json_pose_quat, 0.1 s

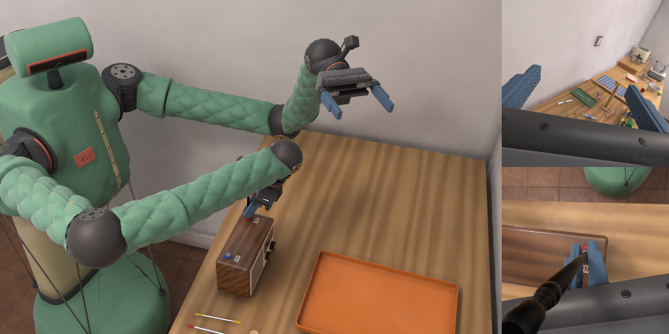R 675 6 144, -40 -19 -90, -44 90 0, 8. L 937 33 536, 72 -69 -7, -68 -73 7, 110. Base. Camera 1190 -928 1171, -37 68 -63, 88 47 0
{"right": {"position": [0.675, 0.006, 0.144], "rotation": [0.220, 0.222, -0.948, 0.051], "gripper": 0.008}, "left": {"position": [0.937, 0.033, 0.536], "rotation": [0.275, 0.689, -0.246, 0.623], "gripper": 0.110}, "base": [0.000, 0.000, 0.000]}

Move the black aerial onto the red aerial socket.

{"right": {"position": [0.675, 0.006, 0.143], "rotation": [0.224, 0.081, -0.971, 0.017], "gripper": 0.000}, "left": {"position": [0.937, 0.033, 0.535], "rotation": [0.275, 0.690, -0.246, 0.623]}}
